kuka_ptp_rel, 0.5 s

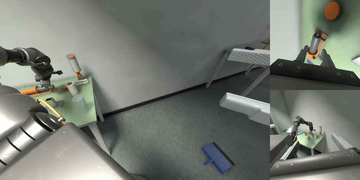R joints 88 35 -33 143 -47 1 -60, 316 -10 453, 2 100 -7, 99 -1 17, 110. L joints 12 111 -49 85 -53 -17 -125, 227 897 91, -6 64 -76, -45 -70 -55, 47. Torso joints 583. Camera 120 48 536, 62 42 -66, 56 -83 0

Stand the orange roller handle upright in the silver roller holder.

R: PTP_REL {A1 0.01, A2 -0.10, A3 -0.07, A4 -0.08, A5 -0.05, A6 -0.04, A7 -0.06}
L: PTP_REL {A1 -1.08, A2 -1.37, A3 -0.02, A4 -2.30, A5 1.16, A6 -0.21, A7 -1.84}
